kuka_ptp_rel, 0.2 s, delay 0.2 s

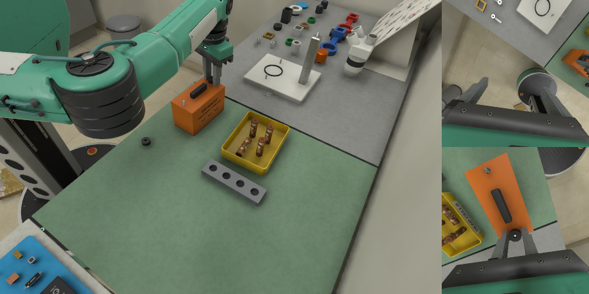R joints 92 1 -93 82 -87 88 -152, 551 125 107, 0 0 -100, -80 60 0, 27. L joints 119 70 -93 110 108 -109 42, 479 404 304, 0 0 -100, 0 -100 0, 110. Torso joints 535. Camera 686 -494 582, -10 62 -78, 98 19 3

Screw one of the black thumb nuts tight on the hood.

R: GRIP(21.4)
